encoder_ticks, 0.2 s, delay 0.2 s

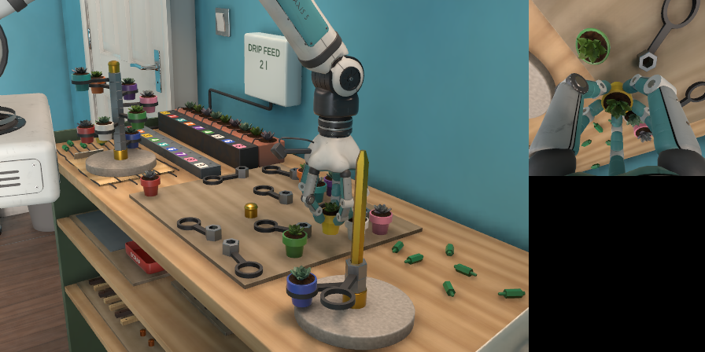R joints -7 48 93 0 39 -11, 631 74 78, 0 0 -100, 95 31 0, 39, tips 0 -27 146, 26 -9 146, 16 23 146, -16 22 146, -26 -8 146. Torso joints 804. Camera 160 -844 504, 33 89 -33, 94 -35 0
1965,2592,3106,2050,2494,1924,39,0,-27,146,26,-9,146,16,23,146,-16,22,146,-26,-8,146,804

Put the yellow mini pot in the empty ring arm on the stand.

1971,2448,3128,2049,2614,1960,25,0,-18,142,13,-4,140,9,12,140,-9,11,140,-13,-4,140,804
